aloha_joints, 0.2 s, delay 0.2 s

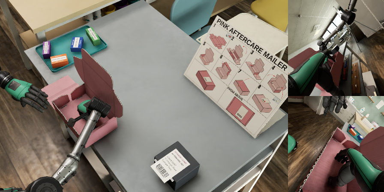R joints 70 22 -59 65 88 -74 -59, 579 -44 838, 1 -1 -100, 2 100 -1, 61, tips 15 9 125, 21 85 125, 4 85 125, -13 85 121, -27 88 110. L joints 24 66 -34 126 101 -30 -50, 428 89 900, 29 -43 -85, -26 82 -51, 96, tips 15 37 107, 21 -130 107, 4 -130 108, -12 -131 104, -31 -125 83. Torso joints 227. Base. Camera 324 -758 1895, 38 50 -78, 80 -60 0
[0.426, 1.156, -0.590, 2.193, 1.763, -0.525, -0.878, 1.00, 0.015, 0.037, 0.107, 0.021, -0.130, 0.107, 0.004, -0.130, 0.108, -0.012, -0.131, 0.104, -0.031, -0.125, 0.083, 1.214, 0.385, -1.025, 1.127, 1.535, -1.290, -1.024, 0.63, 0.015, 0.009, 0.125, 0.021, 0.085, 0.125, 0.004, 0.085, 0.125, -0.013, 0.085, 0.121, -0.027, 0.088, 0.110, 0.227, 0.000, 0.000, 0.000]

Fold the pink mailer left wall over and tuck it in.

[0.059, 0.930, -0.205, 2.197, 1.645, -0.616, -0.952, 1.00, 0.015, 0.037, 0.106, 0.021, -0.130, 0.107, 0.004, -0.131, 0.108, -0.012, -0.131, 0.104, -0.030, -0.125, 0.084, 1.214, 0.374, -1.041, 1.102, 1.521, -1.294, -1.025, 0.65, 0.015, 0.009, 0.125, 0.022, 0.085, 0.125, 0.004, 0.089, 0.126, -0.012, 0.085, 0.121, -0.027, 0.088, 0.110, 0.227, 0.000, 0.000, 0.000]
